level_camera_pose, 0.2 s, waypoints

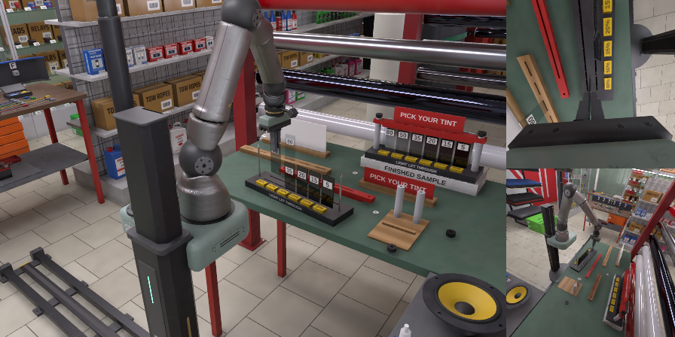R 57 560 1341, 0 100 1, -72 0 -70, 3. Base. Camera 715, -2 43 90, 100 4 0
R514640585500600501428500430003 B500500500

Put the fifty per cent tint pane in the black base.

R517644577500600500429500430000 B500501500
